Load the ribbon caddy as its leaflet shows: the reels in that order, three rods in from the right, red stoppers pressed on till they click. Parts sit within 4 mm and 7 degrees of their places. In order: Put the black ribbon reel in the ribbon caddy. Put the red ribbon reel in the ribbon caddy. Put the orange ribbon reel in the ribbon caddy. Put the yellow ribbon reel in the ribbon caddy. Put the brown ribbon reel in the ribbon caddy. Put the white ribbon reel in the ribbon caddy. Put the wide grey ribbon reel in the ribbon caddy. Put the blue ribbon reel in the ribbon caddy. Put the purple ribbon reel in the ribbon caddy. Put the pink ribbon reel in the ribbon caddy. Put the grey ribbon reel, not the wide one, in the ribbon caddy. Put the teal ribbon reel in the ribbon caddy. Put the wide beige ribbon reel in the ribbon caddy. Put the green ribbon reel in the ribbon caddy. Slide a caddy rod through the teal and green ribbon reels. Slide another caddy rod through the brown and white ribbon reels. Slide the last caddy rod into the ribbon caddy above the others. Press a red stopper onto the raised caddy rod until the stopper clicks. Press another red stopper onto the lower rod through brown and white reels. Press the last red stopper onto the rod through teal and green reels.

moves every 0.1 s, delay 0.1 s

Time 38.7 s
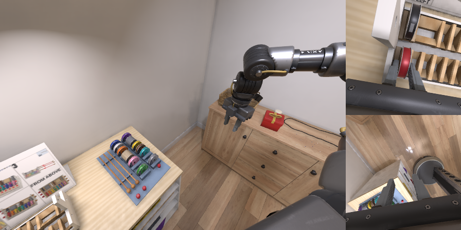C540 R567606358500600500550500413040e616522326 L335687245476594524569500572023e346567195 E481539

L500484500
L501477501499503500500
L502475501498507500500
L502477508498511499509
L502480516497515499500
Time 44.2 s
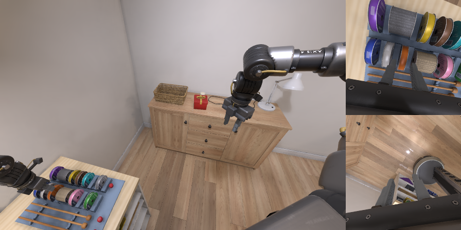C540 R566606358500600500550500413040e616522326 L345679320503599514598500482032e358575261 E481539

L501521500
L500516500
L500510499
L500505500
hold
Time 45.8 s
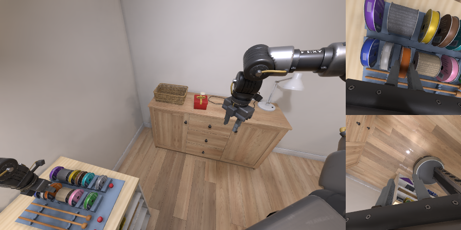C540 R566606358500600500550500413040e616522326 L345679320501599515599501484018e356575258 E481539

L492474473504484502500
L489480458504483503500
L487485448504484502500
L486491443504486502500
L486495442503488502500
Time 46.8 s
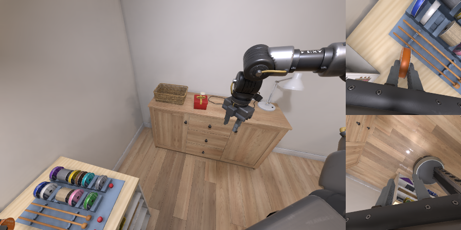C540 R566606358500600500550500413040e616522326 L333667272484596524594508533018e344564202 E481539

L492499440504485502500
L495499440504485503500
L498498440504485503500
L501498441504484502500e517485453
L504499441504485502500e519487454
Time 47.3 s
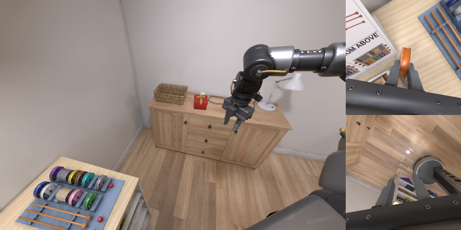C540 R566606358500600500550500413040e616522326 L330666245474593525583509555018e349558182 E481539

L507499441504485503500
L509499441504485503500
L512499440504485502500
L514498441504485502500e527487462
L516498442505485503500
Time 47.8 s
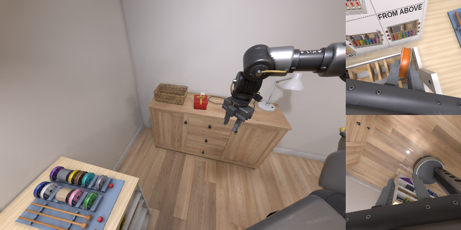C540 R566606358500600500550500413040e616522326 L334666212463590522563507578018e362550158 E481539

L517499442505485503500
L516499441504485503500e532495467
L516499442504485502500e537497465
L514498444504485502500e552505457
L514498447503486502500e565512453
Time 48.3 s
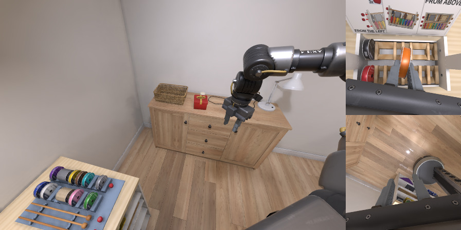C540 R566606358500600500550500413040e616522326 L342665183453587518540503592018e381548138 E481539

L513499458503489502500e558512463
L510500471502493501500e540509478
L504500485e519505491
L500500496500499500500e506500497
Le500500500
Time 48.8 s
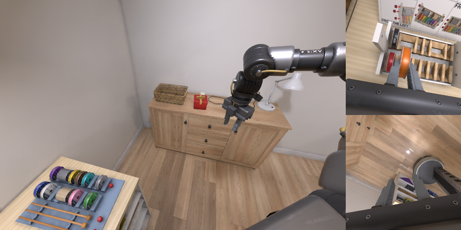C540 R566606358500600501550501413040e615522326 L346665168449585514527500596018e398552128 E481539

hold
hold
hold
hold
L500499500
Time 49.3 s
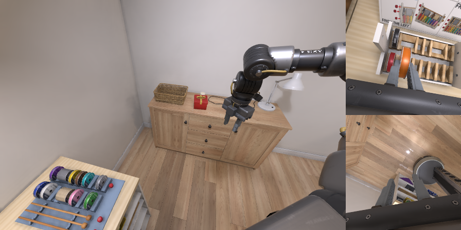C540 R566606358500600500550500413040e616522326 L346665167449585514526500596018e399551128 E481539

hold
hold
hold
L501500499
hold
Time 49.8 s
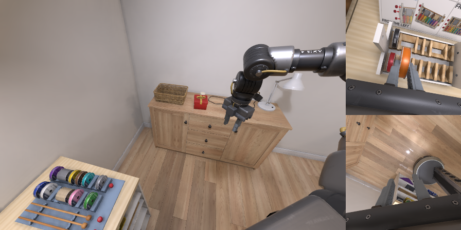C540 R566606358500600500550500413040e616522326 L346664167449585514526500596018e399551128 E481539

L500505500e505507497
L499514500e514524493
L499523500500499500500e524540491
L500529499e529548492
L501527499e524542496
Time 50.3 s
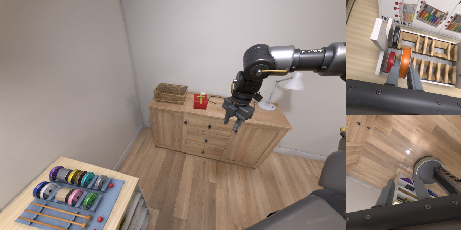C540 R567606358500600500550500413040e616522326 L346669167449585514526500597018e405559125 E481539

L501517500e513525499
L500506501
hold
hold
hold
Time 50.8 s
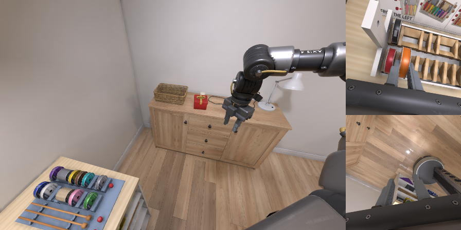C540 R566606358500600500550500413040e616522326 L346677167449585514526500597018e411571124 E481539

hold
R500501500
R500503500e500503500 L500499500e499499500
R500507500e500507500 Le499499499
R500511500e500512500 Le499500499
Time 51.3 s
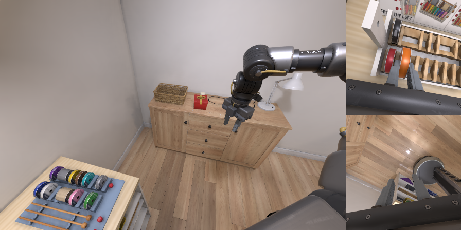C540 R566606358500600500550500413040e616522326 L346677167449585514526500597018e411571124 E481539

R500515500e500515500 L500499500e499500498
R500518500e500518500 Le499501498
R500519500e500520500 Le500500498
R500520500e500521500 Le500501499
R500521500e500521500 Le500500499
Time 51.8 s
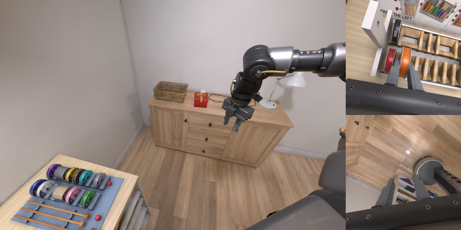C540 R566606358500600500550500413040e616522326 L346669167449585514526500597018e410563123 E481539

R500521500e500520500 Le499500500
R500519500e500520500 L500500500e499500500
R500517500e500518499 Le499500501
R500515500e500515499 Le499500501
R500511500e500511500 L500501500e499500501
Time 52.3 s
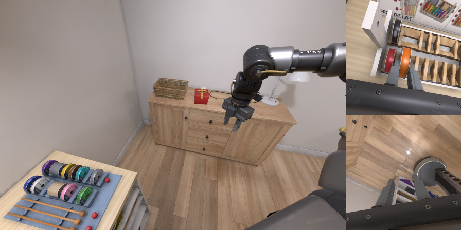C540 R566606358500600500550500413040e616522326 L346658167449585514526500597018e410553123 E481539

R500507500e500507500 L500501500
R500504500
hold
hold
hold
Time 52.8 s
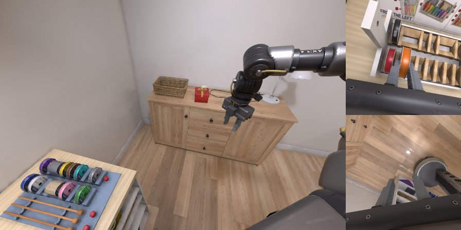C540 R566606358500600500550500413040e616522326 L346655167449585514526500597018e410549124 E481539

E501500
E514503
E541507
E574513
E605519
E628523
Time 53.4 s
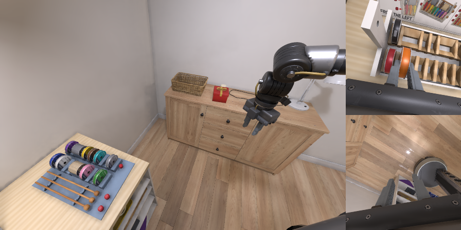C542 R590605343500600500532500405040e632521302 L337654199453585524544500590018e390549144 E492541

E639525
E635524
E618521
E589516
E553510
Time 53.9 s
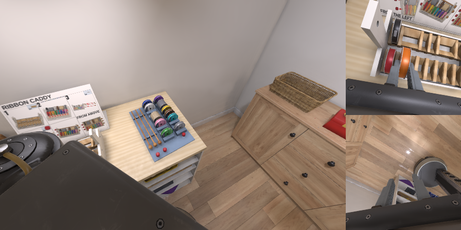C549 R642603260500600500463500407040e647519201 L356652314479585549592500540018e361546238 E532549

hold
hold
hold
hold
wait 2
L499500501496500499500
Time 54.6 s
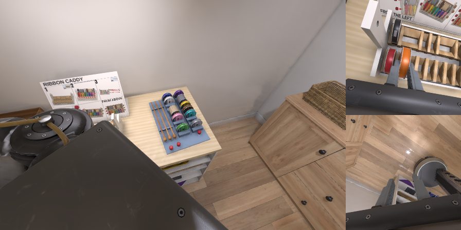C550 R644602242500600500451500413040e642518183 L367652333486585551596500527018e362546256 E540550

L499501501492500498500e496481532
L500503502488501497500e496473550
L500504502486501496500
L500505502484500495500
L499505501482500495500
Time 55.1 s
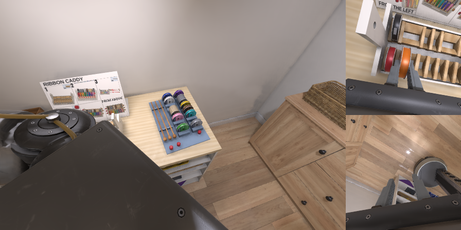C550 R644602242500600500451500413040e642518183 L367652334489592539596500527018e361537272 E540550

R500500499 L499505501483500496500
L500505502486500497500
L500510502491500498500
L500515501
L500515499
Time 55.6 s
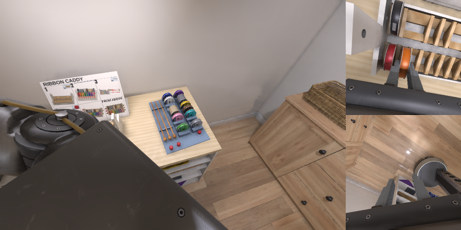C550 R644602242500600500451500413040e642518183 L367657334496599513596500527018e363535293 E540550

L500511499500500500500
L500506500
L500502500
hold
hold
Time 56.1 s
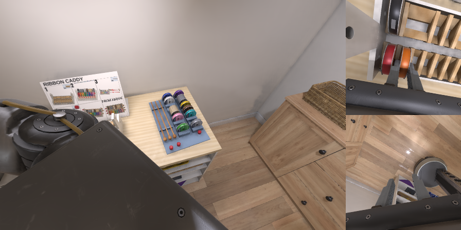C550 R644602242500600500451500413040e642518183 L367661334496599513596500527018e363537295 E540550

hold
L500500500500500500514
L500500500500500500505
hold
hold
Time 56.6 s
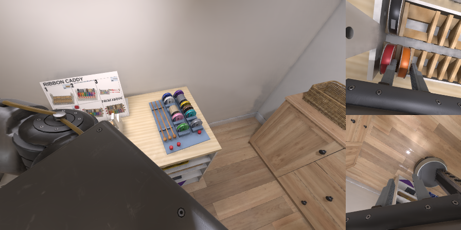C550 R644602242500600500451500413040e642518183 L367661334496599513596500527032e363537295 E540550

hold
hold
L500494500
L500483500
L503474500500503500500
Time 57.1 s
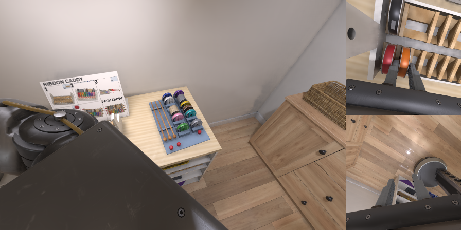C550 R644602242500600500451500413040e642518183 L367659334496599513596500527023e363537295 E540550

L508470501500508500500
L521472505500513500509
L537477509500516500500
L551485513500516499500e504494514
L557492514500514499500e504502523
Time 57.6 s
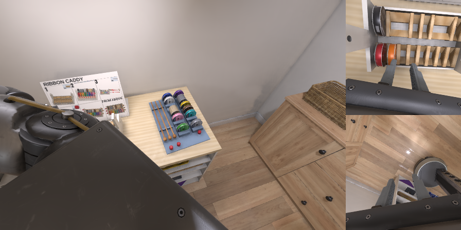C550 R644602242500600500451500413040e642518183 L380645338499599514600500506032e365526295 E540550

L559497515500512500500e505509532
L559500514500512500500e507514538
L559502514500512500500e509518542
L559503514500512500500e511523545
L559503514500513500500
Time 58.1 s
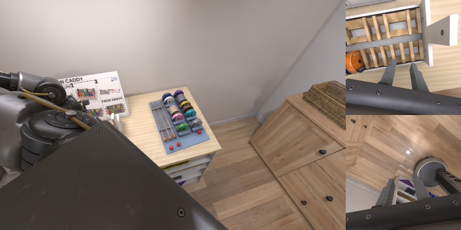C550 R644602242500600500451500413040e642518183 L407645344502599514599500486032e368530309 E540550

L559503515500514500500
L558503516500514500500
L559503517500514500500
L558503519499514500500
L557503522500514500500
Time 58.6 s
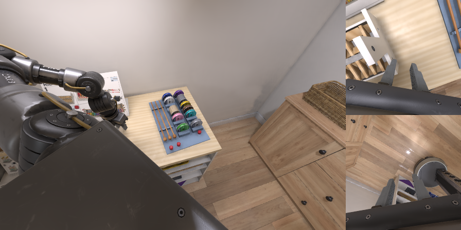C550 R644602242500600500451500413040e642518183 L437646352505599513593500463032e378546334 E540550

L555502525500514500500
L554502526500514500500
L553502528500514500500
L551503531500514500500e545518530
L549503533500513500500e545505528
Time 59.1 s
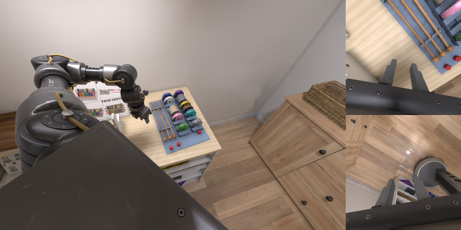C550 R644602242500600500451500413040e642518183 L465648365508599511581500441032e399565354 E540550

L549502536501514500500e545498526
L548502536501514500500e546497523
L546503537501514500500e547496520
L546502538500513500500e547496517
L546502538500513500500e548499514
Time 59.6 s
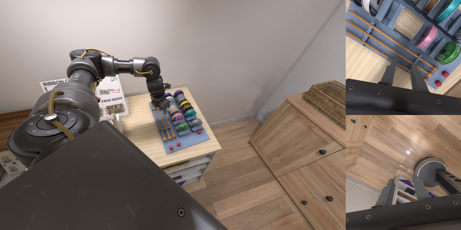C550 R644602242500600500451500413040e642519183 L489649383510599508564500423032e422565366 E540550

L547502538501514499500e551500512
L546503538501514499500
L546502537501513500500
L544503535500513500500
L538502530501511500500
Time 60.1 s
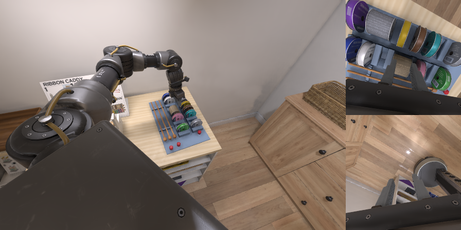C550 R644602242501600500451500413040e642518183 L512650402512599506544500410032e449565372 E540550

L528502524501508500500
L517501515501505500500
L507501507
hold
hold
